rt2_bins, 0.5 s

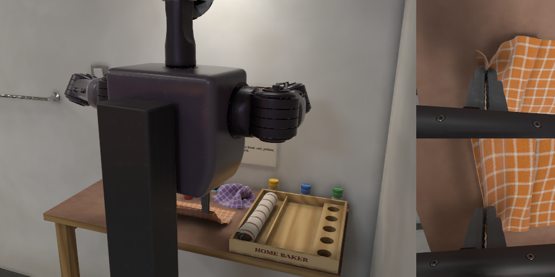R 334 110 69, 0 0 -100, 98 18 0, 3. L 308 257 69, 0 0 -100, 98 17 0, 2. Base. Camera -709 -536 672, 82 50 -28, 52 -85 0

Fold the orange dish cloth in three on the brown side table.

0 98 124 120 128 128 128 247 99 124 120 128 128 128 248 128 128 128
